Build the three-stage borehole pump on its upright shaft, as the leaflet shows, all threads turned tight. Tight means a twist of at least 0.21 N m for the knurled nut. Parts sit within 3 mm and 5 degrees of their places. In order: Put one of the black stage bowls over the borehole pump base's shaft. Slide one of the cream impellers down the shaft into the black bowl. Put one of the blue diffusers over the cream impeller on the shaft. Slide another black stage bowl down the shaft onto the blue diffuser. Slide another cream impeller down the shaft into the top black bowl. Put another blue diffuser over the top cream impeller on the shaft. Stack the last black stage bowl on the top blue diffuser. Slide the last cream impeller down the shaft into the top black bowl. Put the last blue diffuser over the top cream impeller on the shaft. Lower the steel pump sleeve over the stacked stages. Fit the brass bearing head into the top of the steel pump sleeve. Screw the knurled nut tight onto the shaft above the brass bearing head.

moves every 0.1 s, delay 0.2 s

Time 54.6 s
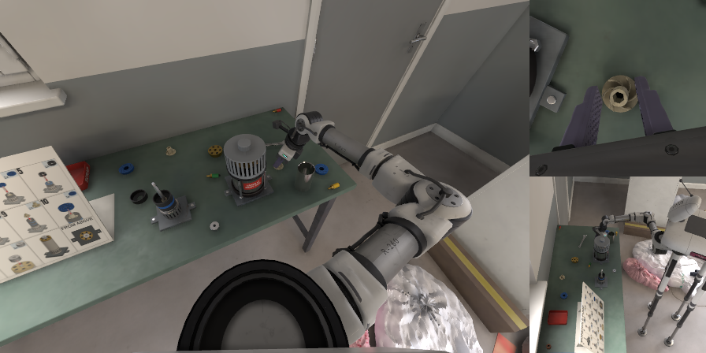C552 R513645384465592518545500589027e577582295

hold
R500497500
R499484500
R497469500500501500500
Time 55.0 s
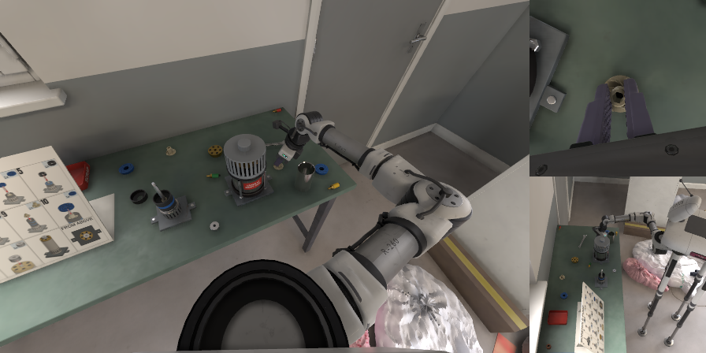C552 R513645384465592518545500589014e577582295

R492457501500503500500
R487451502499505500500
R479450502500506500500
R473452502500508500500
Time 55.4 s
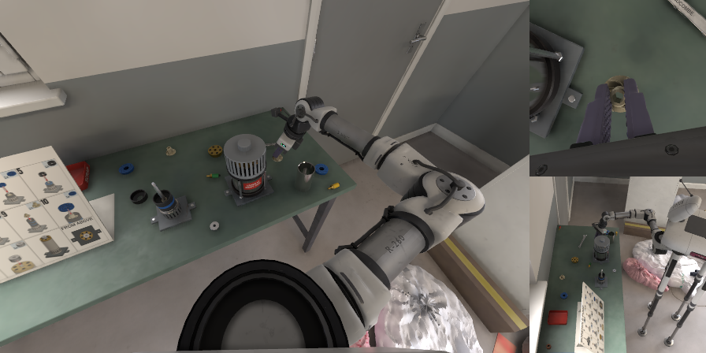C552 R511631384465592519548500588014e577576295

R468455503500509500500
R466457503500510500500
R463459501500510500500
R462461498500510500500
